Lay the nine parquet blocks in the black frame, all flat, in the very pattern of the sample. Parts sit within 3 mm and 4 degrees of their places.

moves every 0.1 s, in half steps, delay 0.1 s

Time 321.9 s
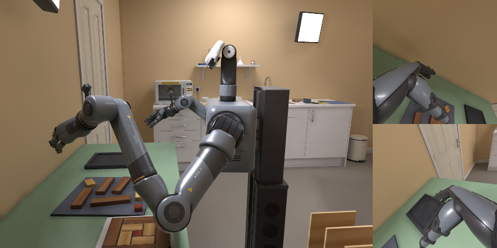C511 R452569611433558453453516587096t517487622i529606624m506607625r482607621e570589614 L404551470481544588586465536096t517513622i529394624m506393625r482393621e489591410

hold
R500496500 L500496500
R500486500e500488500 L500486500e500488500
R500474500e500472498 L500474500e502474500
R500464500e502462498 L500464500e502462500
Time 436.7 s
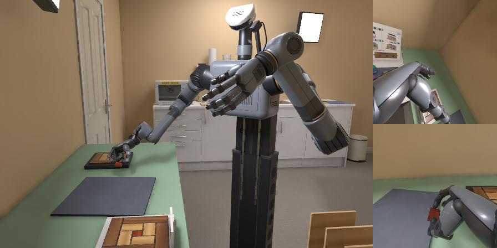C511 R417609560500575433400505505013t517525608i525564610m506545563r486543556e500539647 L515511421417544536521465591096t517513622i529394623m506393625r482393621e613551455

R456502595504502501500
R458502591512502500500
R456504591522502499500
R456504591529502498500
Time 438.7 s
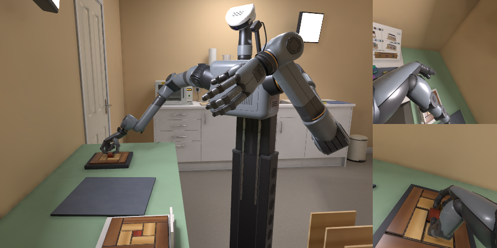C511 R392617616501593463401505509013t517525608i525564610m506545563r486543556e484517648 L515511421417544536521465591096t517513622i529394623m506393625r482393621e613551455

R500516500
R502512500
R502508498
R500504500
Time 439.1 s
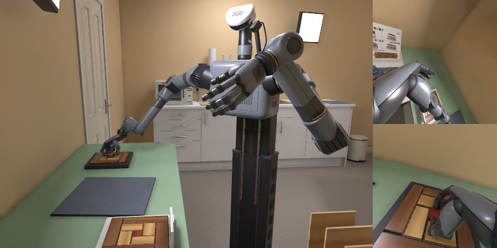C511 R392620616501593463401505509013t517525608i526564610m506545563r486543556e484520647 L515511421417544536521465591096t517513622i529394623m506393625r482393621e613551455

hold
hold
hold
Rt501503499i500495498
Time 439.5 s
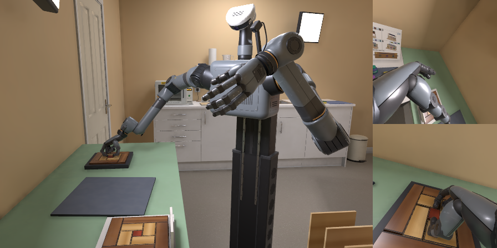C511 R392620616501593463401505509013t517525608i526564610m506545563r486543556e484520647 L516511421417544536521465591096t517513622i529394623m506393625r482393621e613551455

Rt500500501i500499500
Rt500499500i500501500
Rt500498500i500502500
Rt500497500i500503500
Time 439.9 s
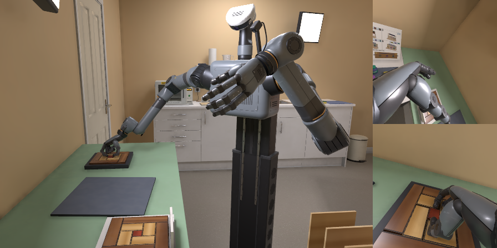C511 R392620616501593463401505509013t517525608i526565610m506545563r486543556e484520647 L516511421417544536521465591096t517513622i529394623m506393625r482393621e613551455

Rt500496501i501504500
Rt500495501i501504500
Rt499495500i500504500
Ri500502500
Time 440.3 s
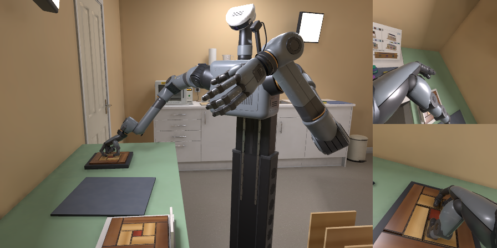C511 R391620616501593463401505509019t518522608i526569610m506545563r486543556e484520647 L515511421417544536521465591096t517513622i529394623m506393625r482393621e613551455

Rt499497500i500501500
R500490500498500500500t500495500i501504500m500499505r500499504
R501472504496500499500t500496500m500500506r500498506
R504450511490500501500t500495500i500507499m500500506r500498508
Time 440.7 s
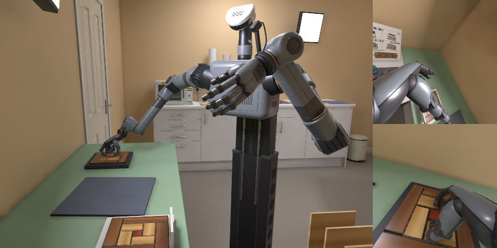C511 R391619616501593462401505509025t517517608i526572610m506544566r487542558e484520647 L515511421417544536521465591096t517513622i529394623m506393625r482393621e613551455

R509432522482500499500t500498501m500500506e523464520
R519426537476500499500t500499500m500500505r500500504e537464524
R531428553470500498500m500499504r500500502e545466525
R536440560470500500500e551482524
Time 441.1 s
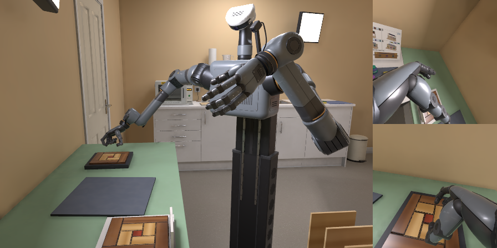C511 R395605621502587450401507508030t517514608i527578609m506544573r487540566e489512651 L515511421417544536521465591096t517513622i529394623m506393625r482393621e613551455

R536458560472500500500e554508520
R533478551478500499500e540522514
R526492542486500498500e527520508
R516498527492500499500e512510504
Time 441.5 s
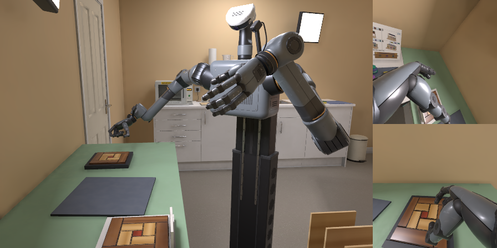C511 R402596632502576435401509507030t517514608i527578609m506543574r487540566e499511655 L515511421417544536521465591096t517513622i529394623m506393625r482393621e613551455

R508500511e502504502
hold
R500500500
hold
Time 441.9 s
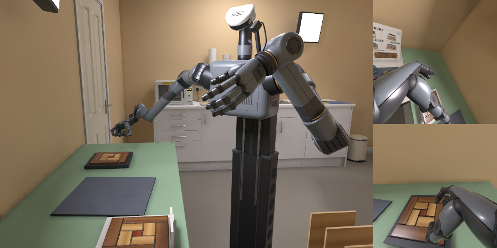C511 R404596635503575434401510507030t517514608i527578609m506543574r487540566e501513656 L515511421417544536521465591096t517513622i529394623m506393625r482393621e613551455

hold
hold
hold
hold
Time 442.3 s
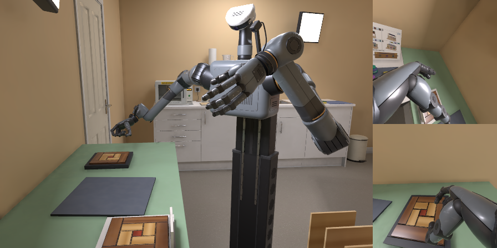C511 R404596635503575434401510507030t517514608i527578609m506543574r487540566e501513656 L515511421417544536521465591096t517513622i529394623m506393625r482393621e613551455

hold
hold
hold
hold
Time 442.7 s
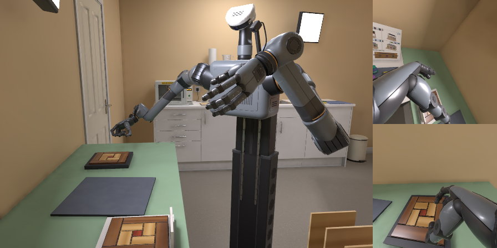C511 R404596635503575434401510507030t517514608i527578609m506543574r487540566e501513656 L515511421417544536521465591096t517513622i529394623m506393625r482393621e613551455

done
